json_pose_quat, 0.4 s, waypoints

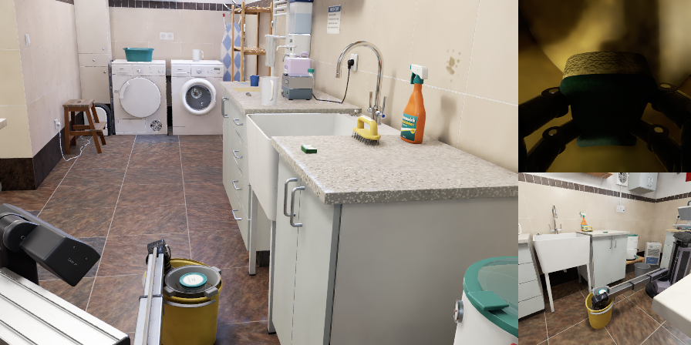R 856 664 116, 18 -24 -95, -56 77 -30, 38, tips 18 -25 148, 18 29 148, -18 27 147, -18 -26 147. Camera -434 -616 1251, 79 53 -29, 56 -83 3
{"arm": {"position": [0.856, 0.664, 0.116], "rotation": [0.049, -0.304, 0.940, -0.146], "gripper": 0.038, "thumb": [0.018, -0.025, 0.148], "index": [0.018, 0.029, 0.148], "middle": [-0.018, 0.027, 0.147], "ring": [-0.018, -0.026, 0.147]}}

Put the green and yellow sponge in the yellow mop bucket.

{"arm": {"position": [0.856, 0.660, 0.116], "gripper": 0.067, "thumb": [0.018, -0.042, 0.147], "index": [0.018, 0.043, 0.147], "middle": [-0.018, 0.043, 0.147], "ring": [-0.018, -0.042, 0.146]}}
